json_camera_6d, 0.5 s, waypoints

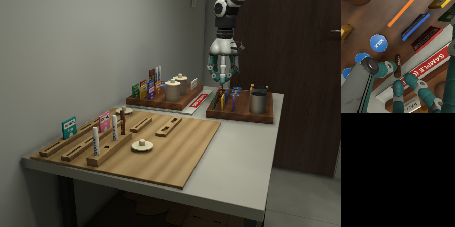R 196 -138 1229, -1 95 32, -90 -15 41, 21, tips 0 -18 147, 107 -35 135, 11 15 147, -11 15 146, -102 -33 138. Base. Camera 1174, 1 -95 -33
{"arm": {"position": [0.196, -0.138, 1.229], "rotation": [-0.433, 0.279, -0.857, -0.901, -0.148, 0.407], "gripper": 0.021, "thumb": [0.000, -0.018, 0.147], "index": [0.107, -0.035, 0.135], "middle": [0.011, 0.015, 0.147], "ring": [-0.011, 0.015, 0.146], "little": [-0.102, -0.033, 0.138]}, "base": [0.000, 0.000, 0.000]}

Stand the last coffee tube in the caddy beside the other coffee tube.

{"arm": {"position": [0.135, -0.160, 1.144], "rotation": [-0.434, 0.287, -0.854, -0.901, -0.152, 0.406], "gripper": 0.028, "thumb": [0.000, -0.022, 0.146], "index": [0.113, -0.037, 0.130], "middle": [0.013, 0.018, 0.146], "ring": [-0.013, 0.019, 0.146], "little": [-0.113, -0.037, 0.129]}, "base": [0.000, 0.001, 0.000]}
